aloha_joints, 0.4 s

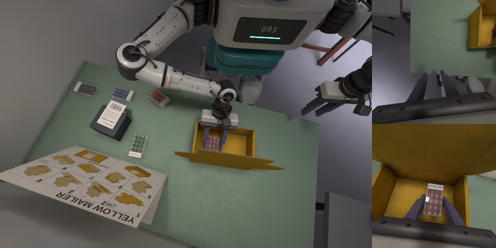R joints 96 36 -109 125 55 -78 100, 468 -131 773, 50 -4 -87, -8 -100 0, 55. L joints 96 57 -76 128 104 -103 72, 340 220 893, 0 0 -100, 0 -100 0, 42. Torso joints 234. Base. Camera 642 -226 1501, -34 -3 -94, -8 100 0
[1.672, 1.000, -1.332, 2.230, 1.815, -1.791, 1.263, 0.33, 1.676, 0.631, -1.903, 2.174, 0.951, -1.362, 1.748, 0.43, 0.234, 0.000, 0.000, 0.000]

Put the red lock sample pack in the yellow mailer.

[1.672, 1.000, -1.332, 2.230, 1.815, -1.791, 1.263, 0.33, 1.654, 0.628, -1.914, 2.171, 0.920, -1.356, 1.760, 0.54, 0.234, 0.000, 0.000, 0.000]
